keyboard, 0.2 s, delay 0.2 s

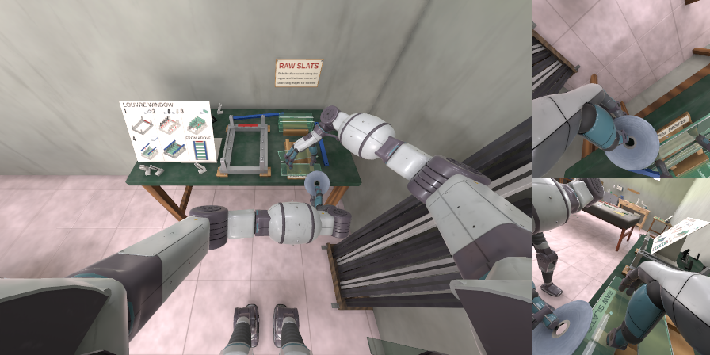R 174 679 572, 0 98 -21, -99 -2 -11, 88, tips 21 2 153, 34 111 155, 10 111 153. L 248 743 453, 6 7 100, 2 -100 7, 2, tips 21 -44 154, 35 -68 154, 8 -64 154. Base. Head 0 54. Camera 729, 0 81 58, 100 0 0

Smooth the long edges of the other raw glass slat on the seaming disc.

R> x2 L> a46 s1 x2
